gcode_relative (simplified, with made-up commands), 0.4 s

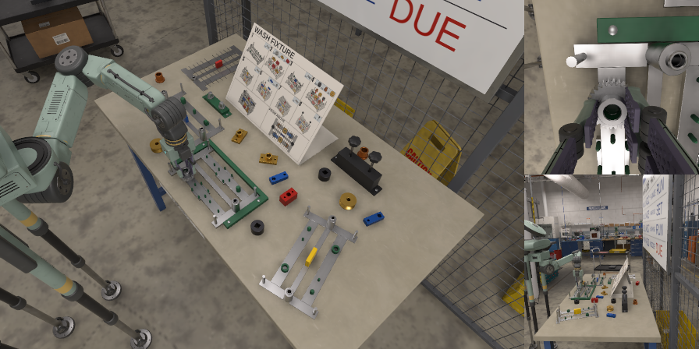R 571 -99 47, 0 1 -100, 100 -3 0, 26. Base. Camera 325 -774 958, 37 45 -81, 76 -64 0

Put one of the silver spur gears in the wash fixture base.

G91 G1 X0.0 Y-0.1 Z-5.3 A0.0 B0.0 C0.0 S15.9
